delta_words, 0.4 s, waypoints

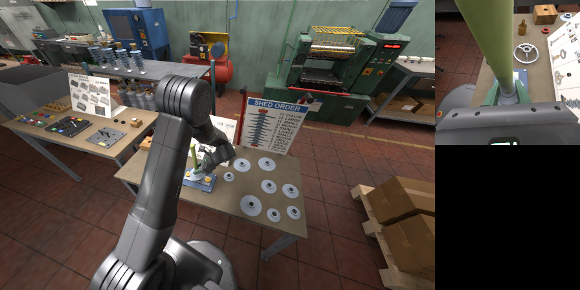R -116 653 466, -70 71 10, 15 0 99, 34. Base. Head -62 45. Camera 763, 0 71 71, 100 0 0

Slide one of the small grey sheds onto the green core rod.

R right 0 tipaway 0 open 18 B500500500
